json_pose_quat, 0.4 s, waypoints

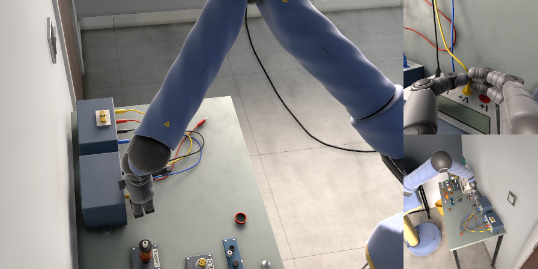R 649 -554 37, -6 -28 -96, 8 96 -29, 0, tips 0 -13 158, 15 4 158, -15 10 160. Base. Camera 882 181 1248, -31 -55 -77, -90 42 6
{"arm": {"position": [0.649, -0.554, 0.037], "rotation": [0.022, -0.043, -0.989, 0.143], "gripper": 0.000, "thumb": [0.000, -0.013, 0.158], "index": [0.015, 0.004, 0.158], "middle": [-0.015, 0.010, 0.160]}, "base": [0.000, 0.000, 0.000]}

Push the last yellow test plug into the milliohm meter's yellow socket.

{"arm": {"position": [0.660, -0.557, 0.038], "rotation": [0.022, -0.042, -0.989, 0.143], "thumb": [0.000, 0.004, 0.146], "index": [0.015, -0.007, 0.151], "middle": [-0.015, -0.006, 0.152]}}
